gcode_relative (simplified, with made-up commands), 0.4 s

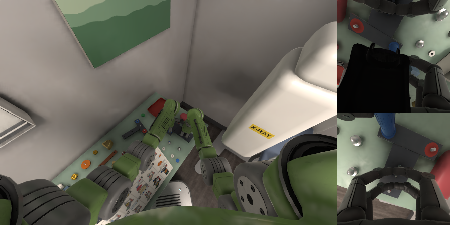R 481 -165 841, 6 16 -98, 93 -38 0, 0, tips 18 -7 130, 18 6 130, -18 7 130, -18 -6 130. L 515 -53 879, 2 9 -100, -96 27 1, 19, tips 18 16 130, 18 -18 130, -18 -7 126, -18 7 126. Base. Head -7 56. Camera 105 -10 1681, 56 -7 -83, -12 -99 0

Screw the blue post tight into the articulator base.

T1 G91 G1 X-1.7 Y-0.9 Z-5.3
T2 G91 G1 X2.6 Y-1.0 Z0.5 A0.0 B0.1 C-11.7 S4.1
